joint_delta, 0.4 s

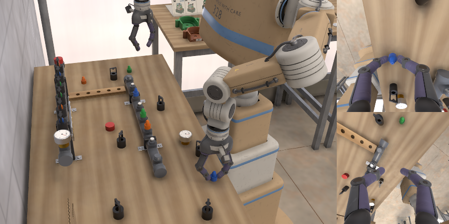R joints 121 42 -115 135 -72 13 -15, 289 -268 181, 0 0 -100, -96 -27 0, 35, tips 0 -27 146, 0 25 146. L joints 95 45 -122 105 -61 -4 -46, 353 332 31, 0 0 -100, 97 -24 0, 18, tips 0 17 146, 0 -18 147. Torso joints 571. Base. Camera 887 1036 840, -40 -73 -56, -88 47 1

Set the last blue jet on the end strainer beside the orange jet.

R501500500499500501499501t500500500i500501500 L575422557502419585585482t500489496i500516493 B500500500
